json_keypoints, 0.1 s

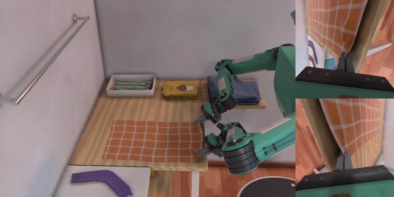R 519 -113 802, 75 0 -67, 67 0 75, 2. L 512 149 802, 75 0 -66, -66 -1 -75, 2. Base. Camera 571 1303 1807, 12 -85 -51, -99 -11 -6
{"right": {"points": [429.7, -113.4, 881.4, 512.0, -113.4, 793.4, 526.6, -113.3, 809.7]}, "left": {"points": [422.2, 148.0, 880.9, 505.0, 148.4, 793.3, 519.5, 148.7, 809.8]}, "base": [0.0, 0.0, 0.000]}

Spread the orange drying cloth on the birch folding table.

{"right": {"points": [429.8, -113.5, 881.5, 512.6, -113.4, 794.1, 526.0, -113.3, 809.0]}, "left": {"points": [422.2, 148.0, 880.9, 505.1, 148.5, 793.6, 519.2, 148.7, 809.5]}}
